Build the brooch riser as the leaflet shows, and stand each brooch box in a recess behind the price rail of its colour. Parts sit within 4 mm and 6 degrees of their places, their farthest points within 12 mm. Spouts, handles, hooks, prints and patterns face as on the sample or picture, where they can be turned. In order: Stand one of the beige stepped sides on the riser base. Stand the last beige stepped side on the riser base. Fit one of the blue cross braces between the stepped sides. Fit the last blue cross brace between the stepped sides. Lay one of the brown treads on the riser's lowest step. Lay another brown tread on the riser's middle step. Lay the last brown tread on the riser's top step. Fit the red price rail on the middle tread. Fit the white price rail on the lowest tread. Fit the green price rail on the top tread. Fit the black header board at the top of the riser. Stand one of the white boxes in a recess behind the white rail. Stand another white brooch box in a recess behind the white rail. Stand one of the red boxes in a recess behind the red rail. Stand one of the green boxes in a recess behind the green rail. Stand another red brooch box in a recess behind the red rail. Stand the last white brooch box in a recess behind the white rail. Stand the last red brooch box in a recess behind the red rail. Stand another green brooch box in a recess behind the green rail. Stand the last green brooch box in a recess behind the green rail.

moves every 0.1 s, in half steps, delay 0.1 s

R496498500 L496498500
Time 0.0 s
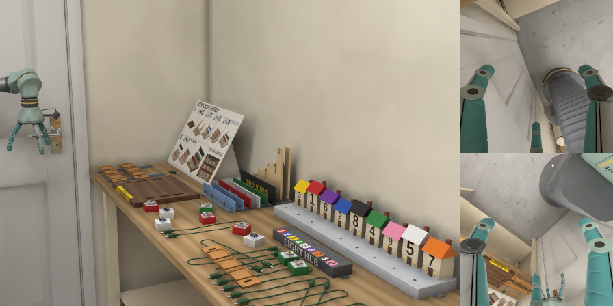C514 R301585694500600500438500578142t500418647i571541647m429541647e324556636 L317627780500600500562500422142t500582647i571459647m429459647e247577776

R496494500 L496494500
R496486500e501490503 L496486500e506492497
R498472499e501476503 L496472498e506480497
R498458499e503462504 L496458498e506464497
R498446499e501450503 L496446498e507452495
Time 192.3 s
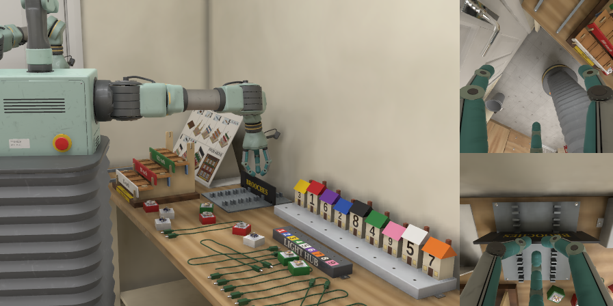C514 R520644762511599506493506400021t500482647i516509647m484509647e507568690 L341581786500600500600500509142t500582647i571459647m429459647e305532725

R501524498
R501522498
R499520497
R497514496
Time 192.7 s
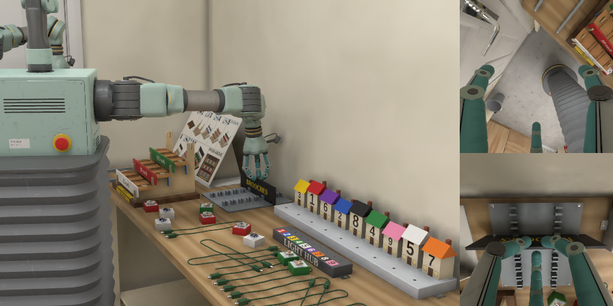C514 R521649763512599505493506400021t500482647i516509647m484509647e506570691 L341581786500600500600500509142t500582647i571459647m429459647e305532725

R496508498
hold
hold
hold
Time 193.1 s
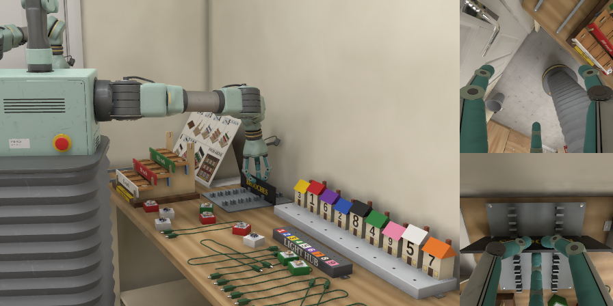C514 R521651763512599505493506400021t500482647i516509647m484509647e506571692 L341581786500600500600500509142t500582647i571459647m429459647e305532725

Rt500505499i496498500m504498500
Rt500506499m504497500
Rt500506500i495498500m504497500
Rt500505500i495498500m505497500
Rt500505500i495498500m505497500
Rt500501500i495497500m501500500
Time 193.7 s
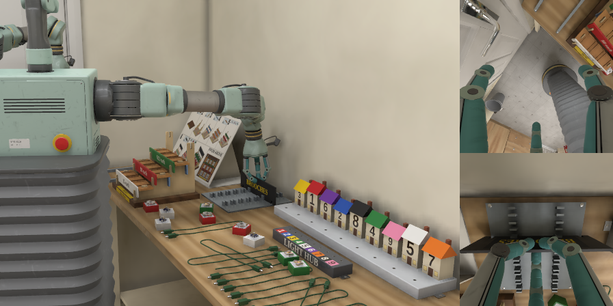C514 R521651763512599505493506400010t500488647i511507647m488507647e506571692 L341581786500600500600500509142t500582647i571459647m429459647e305532725

Rt500499500i495497500m500500499
Ri494497499
Rt500512494i486493491m516491491
Rt500523487i475486479m529484480
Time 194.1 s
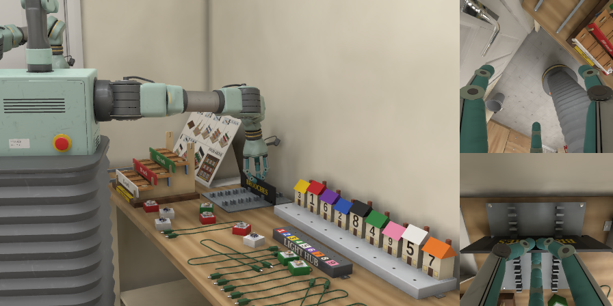C514 R521650763512599505493506400007t500488647i508503648m488507647e506571692 L341581786500600500600500509142t500582647i571459647m429459647e305532725

Rt500529481i468483468m537479468
R497490496t500526481
R499480497
R499460497
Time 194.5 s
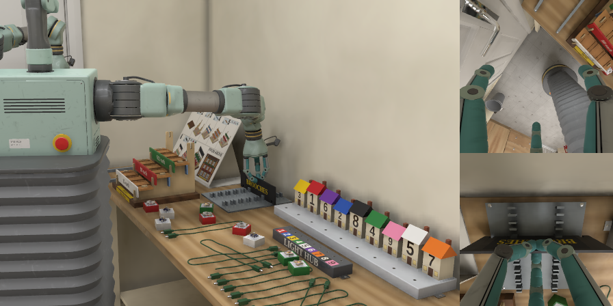C514 R521651763512599505493506400000t500493645i505502646m490506646e506571692 L341581786500600500600500509142t500582647i571459647m429459647e305532725

R499440497
R498416499
R495398497
R479388496499500502500i470483470
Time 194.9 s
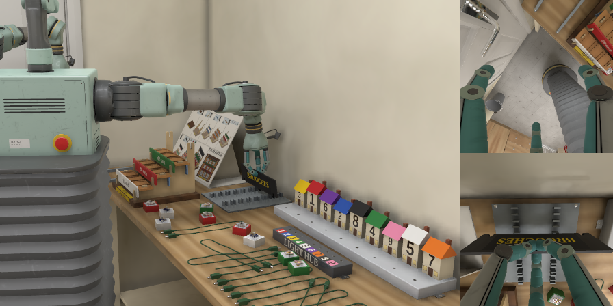C514 R521643763512599505493506400000t500494645i505502645m490506646e507568690 L341581786500600500600500509142t500582647i571459647m429459647e305532725

R463388494498500504500
R434398493497500505500
R414410491496500507500e494466511
R394420492495500506500e490466520
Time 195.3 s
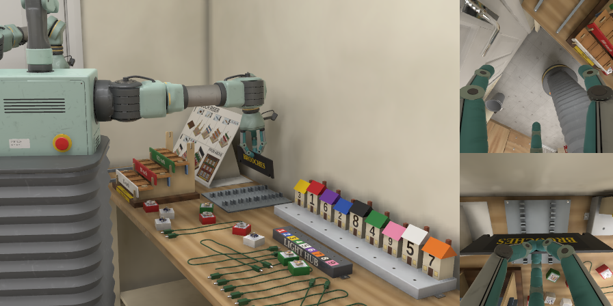C514 R516625762510599505493506400000t500494645i505502645m490506646e508562688 L341581786500600500600500509142t500582647i571459647m429459647e305532725

R386426495494502508500
R381432503494502508500
R382438515494502508500
R382444531496500507500
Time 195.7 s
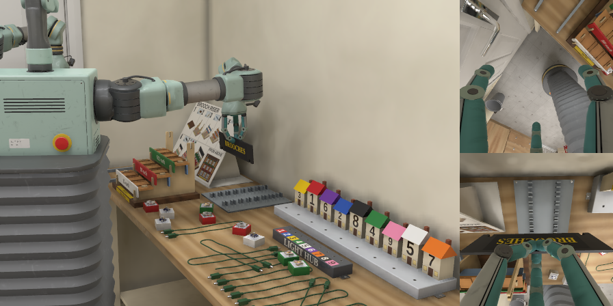C514 R498613762507600502492502400000t500494645i505502645m490506646e506557690 L341581786500600500600500509142t500582647i571459647m429459647e305532725

R384448545496500507500
R385452557496500507500
R386452563496502507500
R385454564497502505500
